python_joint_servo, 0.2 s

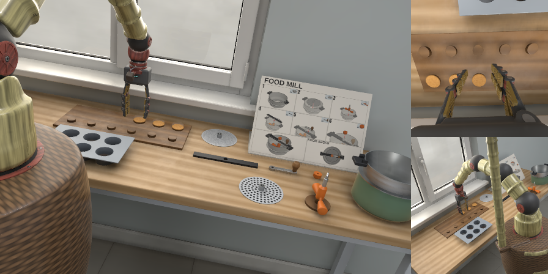R joints -23 53 25 56 0 46 -5, 705 286 73, -2 -1 -100, -46 89 0, 63. Torso joints 365. Base. Camera -222 -603 668, 76 46 -47, 57 -81 13
arm.servo_j([-0.401, 0.928, 0.437, 0.979, -0.003, 0.810, -0.080])
arm.gripper.move(0.063)
torso.move(0.365)
base.move(0.000, 0.000, 0.000)

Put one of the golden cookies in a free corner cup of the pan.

arm.servo_j([-0.400, 1.049, 0.370, 0.852, -0.003, 0.872, -0.081])
